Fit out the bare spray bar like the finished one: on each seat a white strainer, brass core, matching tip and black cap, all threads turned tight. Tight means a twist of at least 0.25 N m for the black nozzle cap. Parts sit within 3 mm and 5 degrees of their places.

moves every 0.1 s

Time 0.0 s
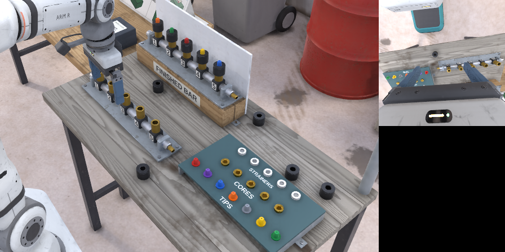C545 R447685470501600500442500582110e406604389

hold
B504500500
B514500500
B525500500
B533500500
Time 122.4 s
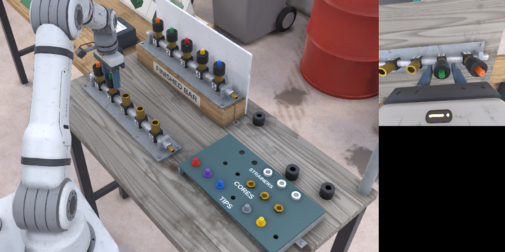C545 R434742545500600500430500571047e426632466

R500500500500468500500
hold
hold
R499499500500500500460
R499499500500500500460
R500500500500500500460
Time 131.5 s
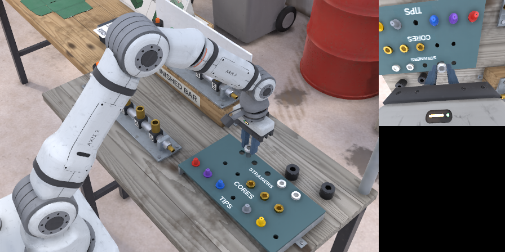C545 R536738469501600500437500578023e473625428

R454493531
R454492531
R454492531
R454493531
R454493531
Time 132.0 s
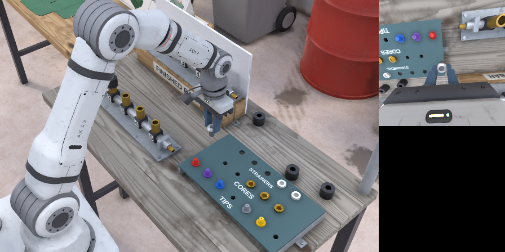C545 R511734486500600500437500578023e459619433

R454492532
R454493531
R455493531
R455492531
R454492532
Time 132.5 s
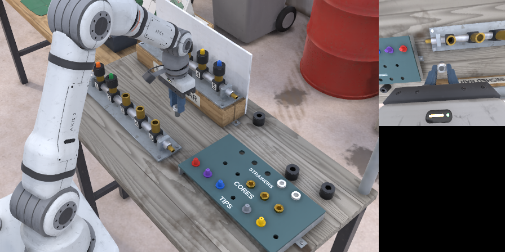C545 R486730503500600500437500578023e447616438

R454493532
R455493531
R455493531500500501500
R454493531
R454494532
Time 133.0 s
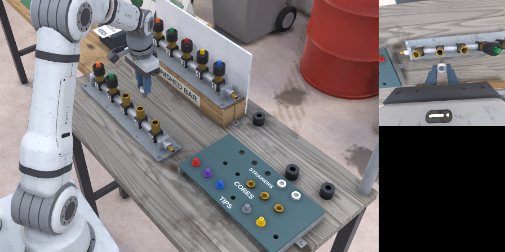C545 R460726520500600500437500578023e437617444

R457495531500500500500
R465500524
R475505517
R488505508
R497502502
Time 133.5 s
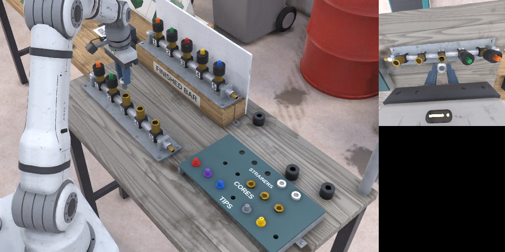C545 R446727529500600500437500578023e431620451

hold
hold
R500508500
R500517499
R500519500
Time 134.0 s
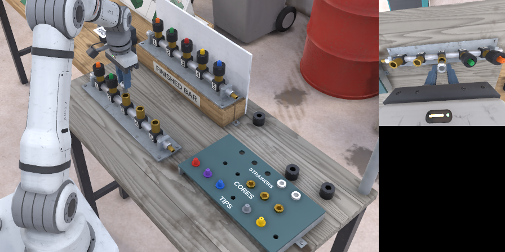C545 R446731529500600500437500578023e431621452

R500517500
R499516500
R500515500
R500514500
R500513499
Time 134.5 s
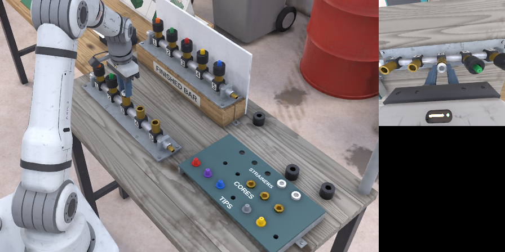C545 R446740529500600500437500578023e432624456

R500508499
hold
hold
R500501500500500500511
R500500500
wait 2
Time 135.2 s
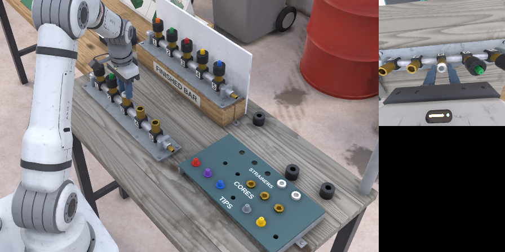C545 R446741529500600500437500578033e432625457

hold
hold
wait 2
R502490498
R506481494
R517482484
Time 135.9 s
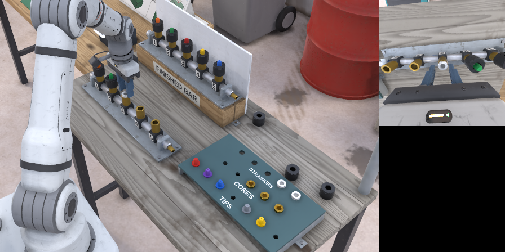C545 R448737528500600500437500578034e432623454

R529490473
R538497467
R541500464
R541502463
R541502463
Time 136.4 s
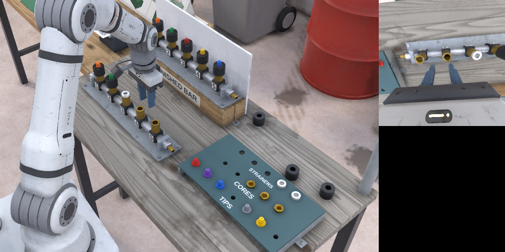C545 R467735511500600501437499578034e439617443

R541501463
R541501463
R541502463
R542502464
R541502463
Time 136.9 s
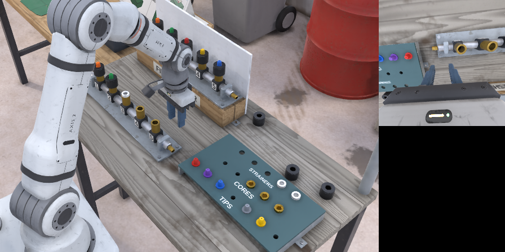C545 R490736491499600501437499578034e448615434

R541502463
R541501464
R542502464
R542502463
R541502463
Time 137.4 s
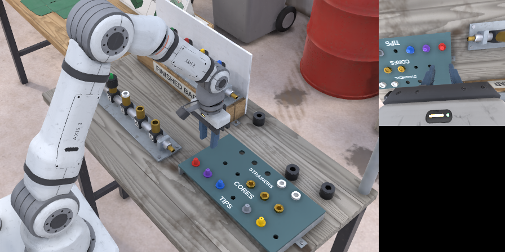C545 R513737471500600501437499578034e458616427

R541502464
R541503464
R541507464
R538512466
R528517475
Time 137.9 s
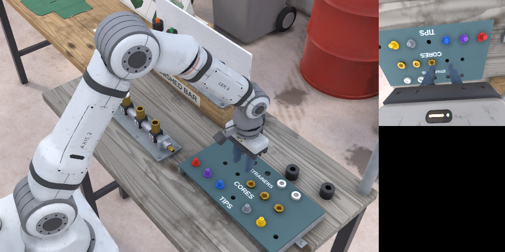C545 R535740451499600500437499578034e471621420

R517519486
R507512494
R502504498
hold
hold
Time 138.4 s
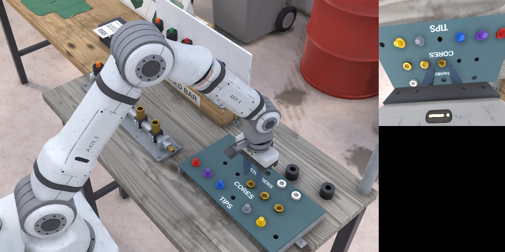C545 R539745447500600500437500578034e476624420

R499509501
R499517500
R499518500
R500514500
R500508500
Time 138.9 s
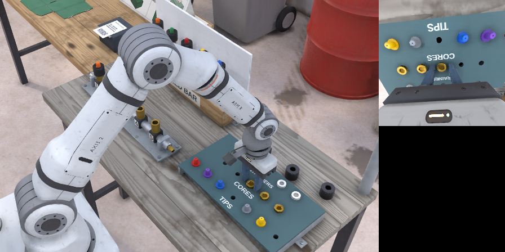C545 R539752448500600500437500578034e479627422

hold
hold
R499500500500500500466
hold
hold
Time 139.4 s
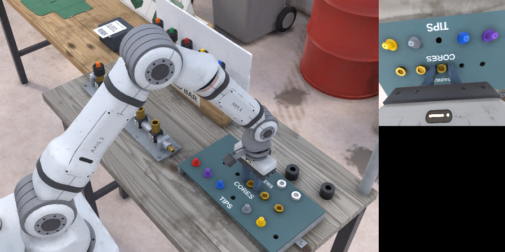C545 R539753448500600500437500578027e479627422

hold
hold
hold
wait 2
R498489502
R494479505
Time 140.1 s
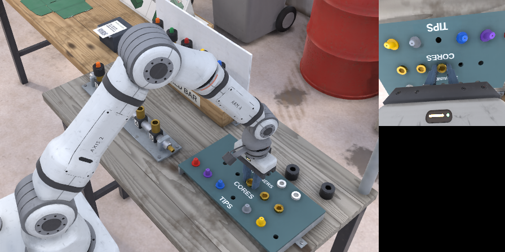C545 R538750448500600500437500578023e478627422

R481478516
R470483527
R463487534
R460489535
R459490535
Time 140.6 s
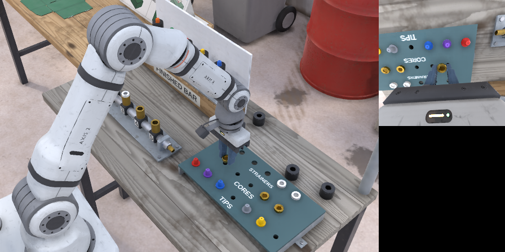C545 R521742464500600500437501578023e466620426

R460490536
R460490536
R459491535
R460491536
R460491536
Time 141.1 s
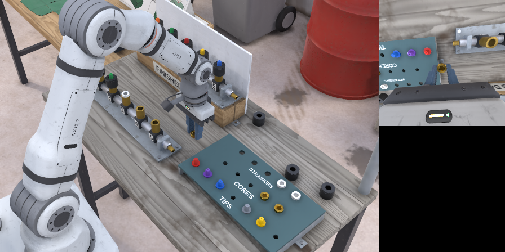C545 R498737483500600500437500578023e453616431

R460490536
R460490536
R460490536
R460491536
R460491536
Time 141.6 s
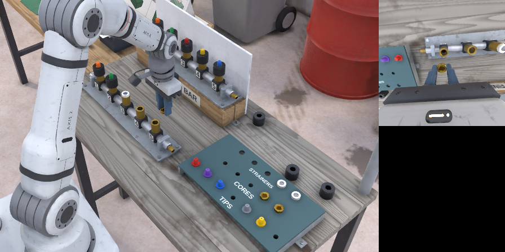C545 R476732503500600500437500578023e443615437

R460491536
R460491536
R460491536
R460491536
R462494534
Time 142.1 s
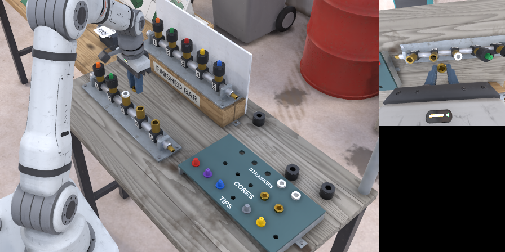C545 R454727522500600500437500578023e434618446

R469499528
R478504519
R489503510
R497501503
hold
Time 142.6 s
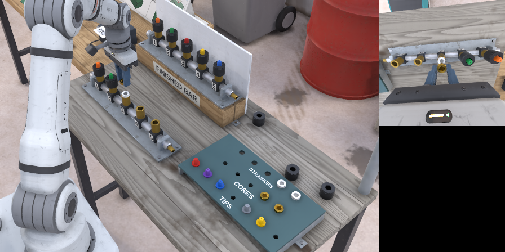C545 R446728529500600500437500578023e431621451

hold
R500509500
R500519499
R500521499
R500518500
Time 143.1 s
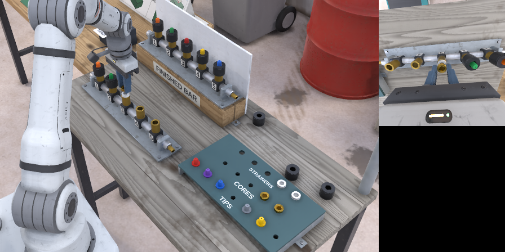C545 R446735529500600500437500578023e431622454

R500514500
R500510500
R500505500
hold
R500502500
hold
R500502500500500500511
